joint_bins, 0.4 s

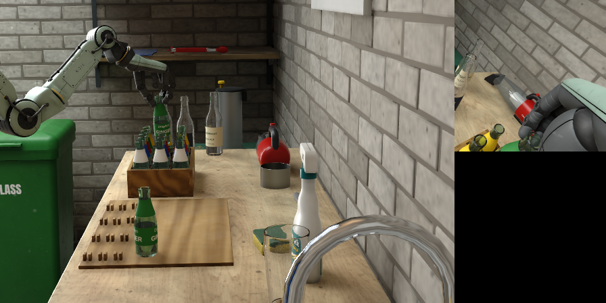R joints 26 31 98 -15 -81 18, 694 -347 1154, 19 -16 -97, 65 -72 24, 16, tips 20 38 148, 31 73 150, 8 73 150, -14 52 67. Torso joints 770. Base. Camera -1303 -1178 1466, 93 29 -22, 29 -96 -1

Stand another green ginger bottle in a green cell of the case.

128 126 126 128 132 129 2 128 128 128 128 128 128 128 128 128 128 128 128 128 128 128 128
